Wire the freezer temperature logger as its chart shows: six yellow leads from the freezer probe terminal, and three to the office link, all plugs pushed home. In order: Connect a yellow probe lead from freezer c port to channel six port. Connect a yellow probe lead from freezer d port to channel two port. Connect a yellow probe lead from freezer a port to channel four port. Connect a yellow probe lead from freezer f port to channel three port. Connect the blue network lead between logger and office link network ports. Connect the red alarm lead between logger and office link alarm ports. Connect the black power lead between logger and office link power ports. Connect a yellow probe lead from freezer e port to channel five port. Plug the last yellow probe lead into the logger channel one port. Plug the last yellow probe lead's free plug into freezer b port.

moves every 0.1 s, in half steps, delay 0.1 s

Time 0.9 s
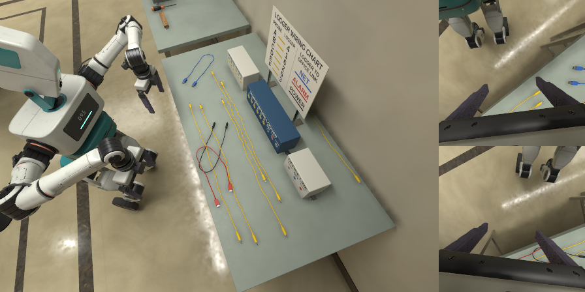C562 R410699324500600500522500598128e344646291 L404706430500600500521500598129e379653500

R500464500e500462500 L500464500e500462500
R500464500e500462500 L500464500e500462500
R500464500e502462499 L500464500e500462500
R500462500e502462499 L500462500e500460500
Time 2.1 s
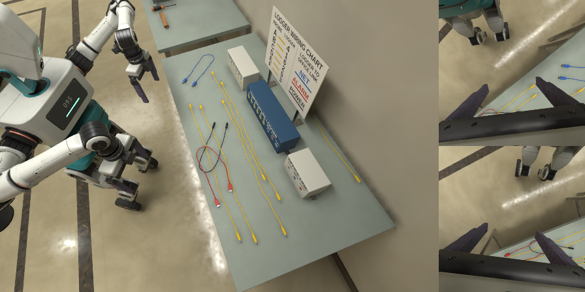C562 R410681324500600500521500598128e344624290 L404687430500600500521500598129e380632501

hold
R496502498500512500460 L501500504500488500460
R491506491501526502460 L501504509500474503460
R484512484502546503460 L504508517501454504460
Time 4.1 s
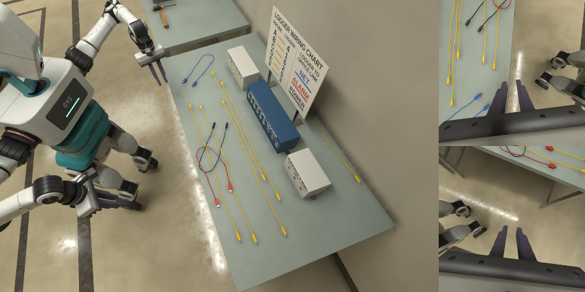C562 R386699302519598510547500412024e306639265 L411701455513598483420500440025e357647525

R472522474501582494500 L508516529495418493500
R472520474501582494500 L508516529497418492500
R473520475500582493500 L508516529498418494500
R474522474498580494500 L507514527498420494500
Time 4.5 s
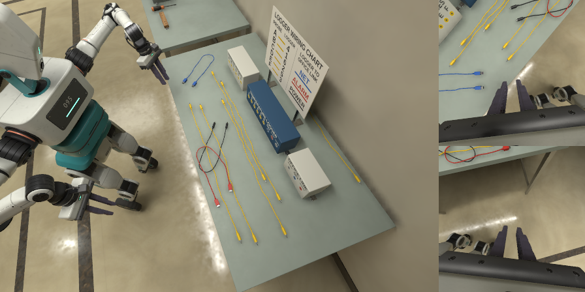C562 R380703296527596497487500401024e297648263 L412704462526596492470500405025e353652528

R477520477499574496500 L506514525498426494500
R481514484499556496500 L505510521499444496500
R487508489499536498500 L504506512500466497500e508486494
R494504495500518500500 L502504506502484499500
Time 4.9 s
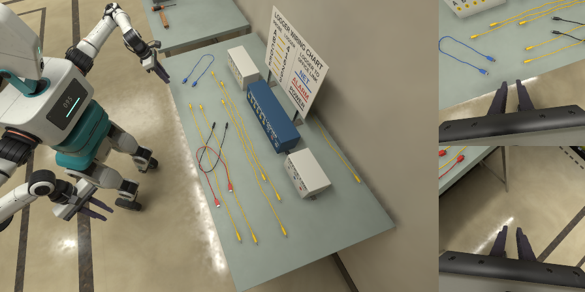C562 R376707292526595483443500418024e296650262 L414707467530595505517499402025e354652527

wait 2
L500500500500500500500
R500500500
hold
B506500506
B516500516
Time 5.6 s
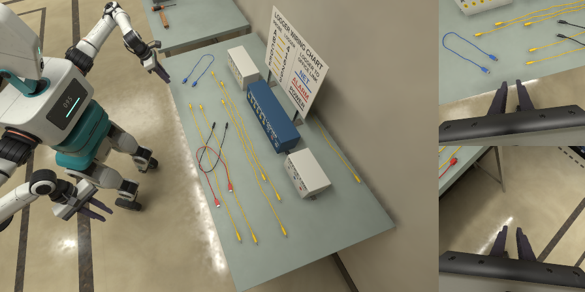C562 R375707291525595482439500421024e296650262 L414707467530595507522500402025e355650527

B528501527
R506502501 L503502500 B538501537
B547502547
L500500503 B555503554
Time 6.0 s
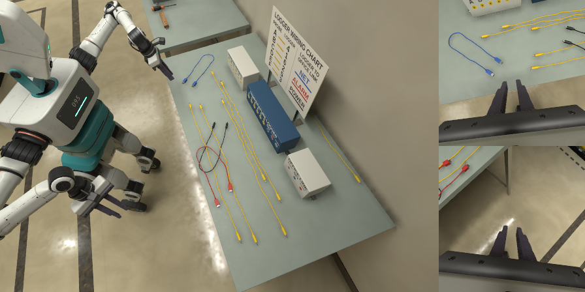C562 R394707296526595484445501416024e317650261 L419707474530595509529500404025e356651529

R503500500 B561503560
R504500502 B564503563
B565504565
B565504565
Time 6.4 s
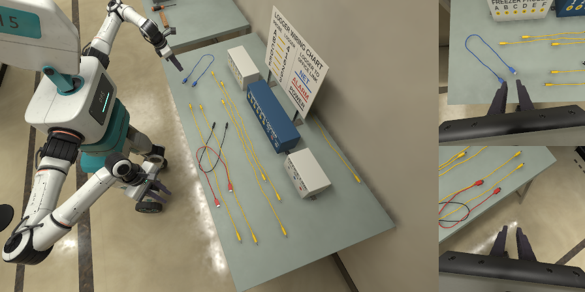C562 R437707311528595488461500408024e368649263 L430707491528595514545500411025e357651534

B563504562
B558504558
B551503551
R497498500499498498500 B543502544
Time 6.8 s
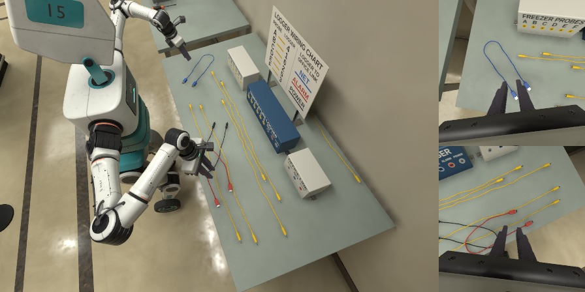C562 R475707333530595493477500403024e420649276 L437707509525595519560500420025e358651539

L499500498 B534501534
B524500524
R496500498 B512500512
L499498498
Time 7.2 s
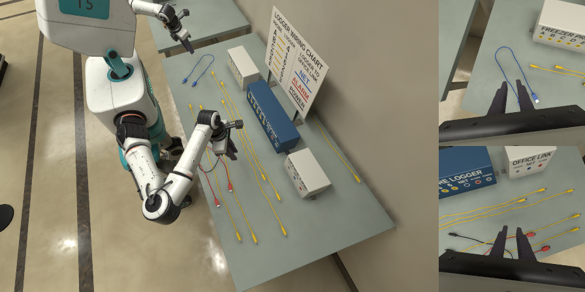C562 R501707353531595497491500400024e449649287 L441708523522595522570500428025e359651542

R496498498502502499500
R499498498
R502500499500500500500
hold
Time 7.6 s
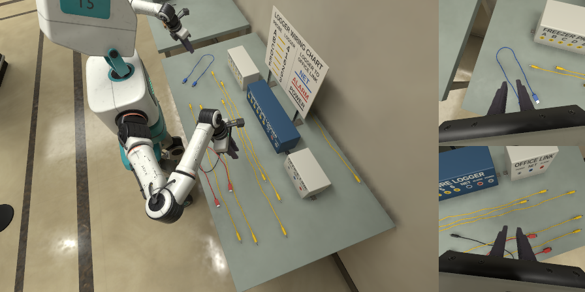C562 R501707354531595497490500400024e449650287 L440707523522595522570500429025e359651543

hold
R508504494499506498500 L510506490502494499509
R520512486500514497500 L524514478502488499500
R539524475499528496500 L544524462505478497500
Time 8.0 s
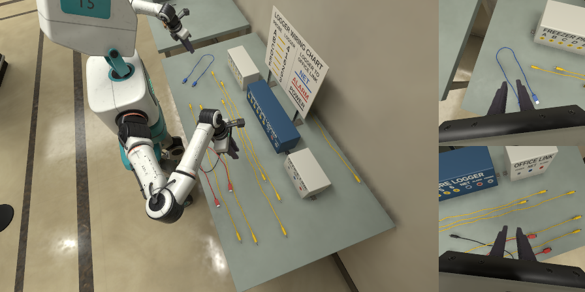C562 R501707353532595496489500401024e450650287 L441708523522595523571500430025e360650543

R555534464498540494500 L560532446507466495500
R568540457496550491500 L570540433508460494500
R576544451495554489500e535500525 L577542428508458494500e664450445
R577544450495556489500e541506530 L578544427508458494500
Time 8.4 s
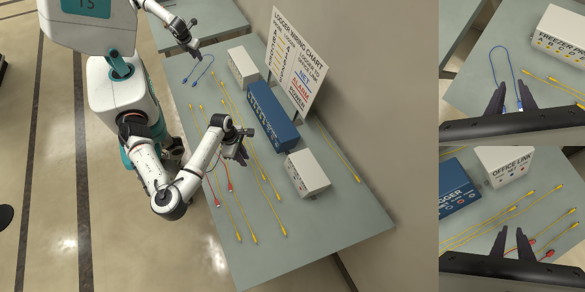C562 R512714346533593486461499408024e453649290 L453715512518593532585501448034e385638539

R576546448495558489500e547504538 L577542428508458494500
R577546450493558490500 L578542427508458494500
R576544451491556491500 L578542430509458496500
R571540455493550493500 L575542432508460497500
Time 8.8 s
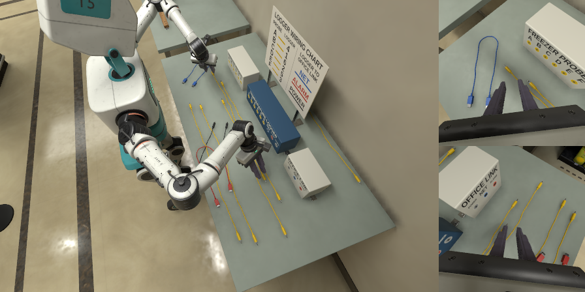C562 R529724335529590467426500433024e464649299 L470724496509590543598501478034e419636520

R560534460494544495500 L565536439508464497500
R542524473495532496500 L546524455506474498500
R526514484496518498500 L529514472504486499500
R511504495498508497500 L514506488502494499500
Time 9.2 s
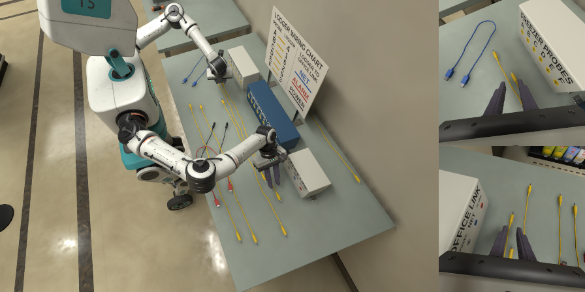C562 R542732326519587455408500460024e474651311 L484732483497587550600501505034e437645500

hold
L501500502
hold
R500502497501498502509 L501500502
